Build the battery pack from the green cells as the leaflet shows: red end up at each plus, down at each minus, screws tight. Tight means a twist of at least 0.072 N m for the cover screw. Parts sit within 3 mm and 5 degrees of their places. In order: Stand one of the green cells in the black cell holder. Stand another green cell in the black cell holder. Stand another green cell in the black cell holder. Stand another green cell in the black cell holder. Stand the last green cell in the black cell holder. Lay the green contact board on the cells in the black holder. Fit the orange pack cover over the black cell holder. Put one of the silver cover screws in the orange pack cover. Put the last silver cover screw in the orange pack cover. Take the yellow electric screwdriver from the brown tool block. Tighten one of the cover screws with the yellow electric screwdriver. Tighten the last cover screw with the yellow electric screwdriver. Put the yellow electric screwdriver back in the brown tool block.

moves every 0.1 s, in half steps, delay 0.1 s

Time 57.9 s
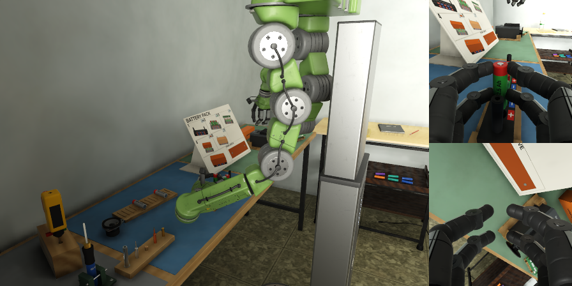C518 R555599638488594532468466588014t518485647i518515646m482515647r482485646e584581556 L499631527534506594594500466011t519513645i518486646m482487646r482513644e544587466

L500536500
L500530500
L501518499500500500500
hold
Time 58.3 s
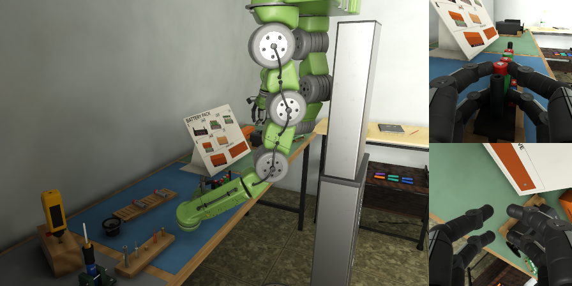C518 R555599638488594532468466588014t518485647i518515646m482515647r482485646e584581556 L499637527534505594594500466011t519513645i518486646m482487646r482513644e540588466

hold
hold
L501500499t500483492i500526487m500526487r500475488
Lt500499500i500501500m500501500r500499500
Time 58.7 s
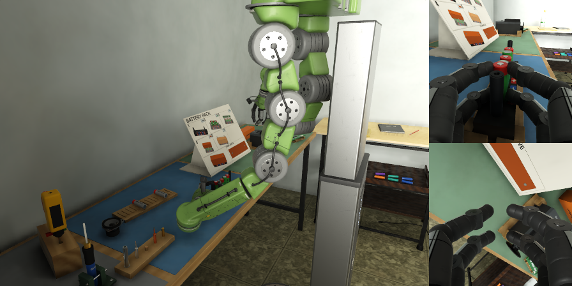C518 R555599638488594532468466588014t518485647i518515646m482515647r482485646e584581556 L499638527534505594594500466011t519513645i518486646m482486646r482513644e540588466

Lt500501500i500499500m500499500r500501500
Lt500501500i500499500r500501500
Lt500501499i500499499m500499499r500501499
Lt500502499r500501499
Li500499500r500501500
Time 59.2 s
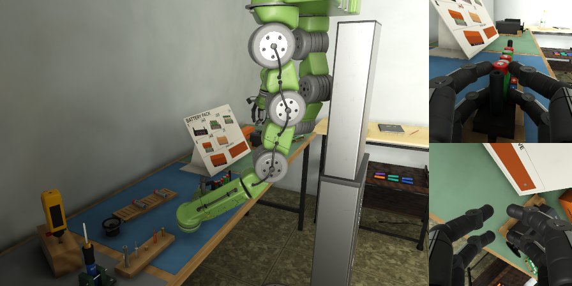C518 R555599638488594532468466588014t518485647i518515646m482515647r482485646e584581556 L499638527534505594594500466017t519516646i518483646m482484646r482516645e540588466

hold
L500492500
L499482499t500499500r500499500
L501462499t500500501i500499500m500499500r500499500
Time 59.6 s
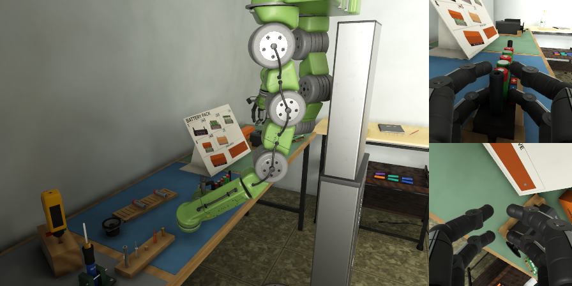C518 R555599638488594532468466588014t518485647i518515646m482515647r482485646e584581556 L499638527534505594594500466019t519517645i518482646m482483646r482517645e540588466

L501440499
L496422507503502500500t500507501i500493500m500493501r500507501
L486414517506506497500t500512500i500489500m500488500r500512501
L473412532510510496500m500489500r500512501
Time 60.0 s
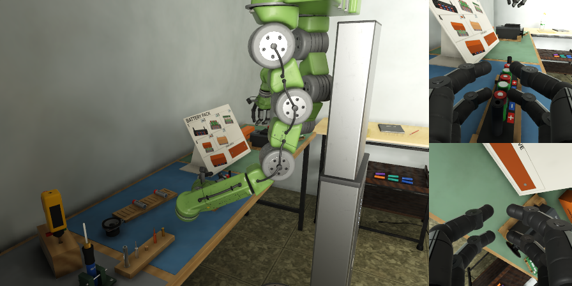C518 R555599638488594532468466588014t518485647i518515646m482515647r482485646e584581556 L498626527534506594594500466022t519519646i518480646m482481646r482517645e545587466

L460412547511512495500t499506500m500493500
L457412556
L464410557499498501500
L478420546493490504500i500499500
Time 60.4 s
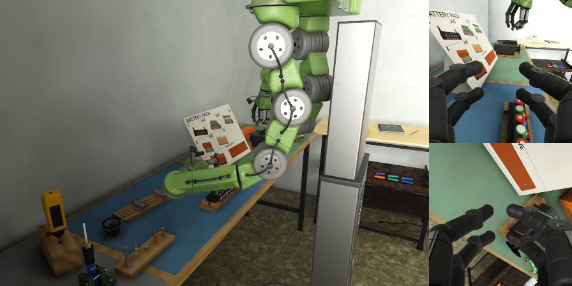C518 R555599638488594532468466588014t518485647i518515646m482515647r482485646e584581556 L491608536540500592592499460042t518529646i518471646m482471646r482529646e539586466

L491440531493488504500
L500464514494490503500
L500484503499494501500
hold
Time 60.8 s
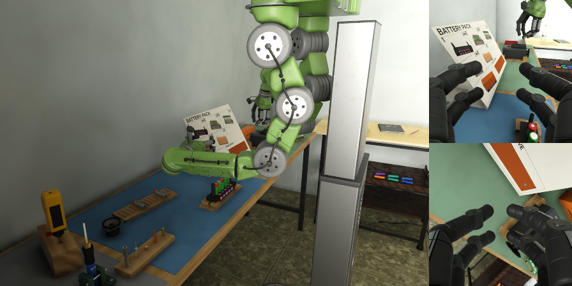C518 R555599638488594532468466588014t518485647i518515646m482515647r482485646e584581556 L488596544534505594594500466043t518529646i518470646m482471646r482529646e541584465

L499500499
hold
B500499500
B500495500
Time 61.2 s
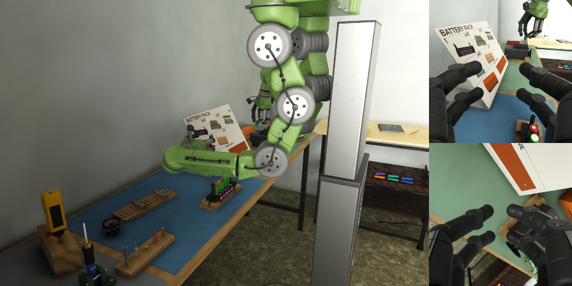C518 R555599638488594532468466588014t518485647i518515646m482515647r482485646e584581556 L488595544533505594594500467043t518529646i518470646m482471646r482529646e541584465

B499490500
B498484500
B498478500
B498472500
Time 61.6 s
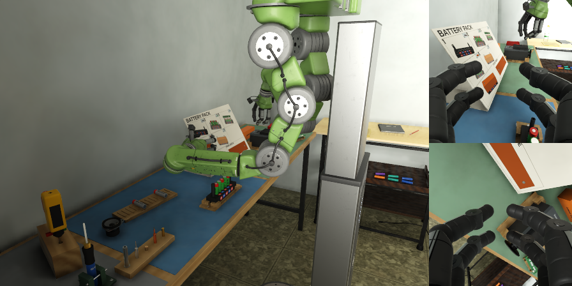C518 R556599640488594532468466588014t518485647i518515646m482515647r482485646e586581559 L490595546533505594594500467043t518529646i518470646m482471646r482529646e543584468

B497467500
B496462500
B496458500
B496453500
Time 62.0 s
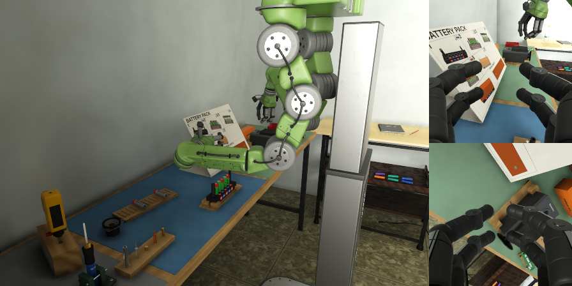C518 R564599651488594532468466588014t518485647i518515646m482515647r482485646e594581570 L497595557533505594594500467043t518529646i518470646m482471646r482529646e551584479

B495449499
B495445499
B494442500
B494439500
